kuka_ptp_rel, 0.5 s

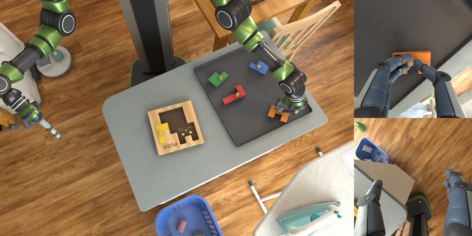R joints 23 19 86 47 -88 87, 639 -353 189, 33 -2 -94, -34 -93 -10, 126, tips 0 -75 146, 12 74 147, -12 74 147. L joints 47 34 40 -8 -39 -167, 496 677 40, -4 -6 -100, 56 82 -7, 3, tips 0 8 145, 12 -12 147, -12 -12 147. Torso joints 824. Base. Camera 889 235 1110, -31 -5 -95, -1 100 -4

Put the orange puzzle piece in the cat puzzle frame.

L: PTP_REL {A1 -0.05, A2 -3.23, A3 11.92, A4 1.14, A5 -8.61, A6 -1.55}
L: GRIP(0.2)
L: SET_thumb({thumb_x 0.0, thumb_y -1.9, thumb_z -0.9})
L: SET_middle({middle_x 0.0, middle_y 1.2, middle_z -1.0})
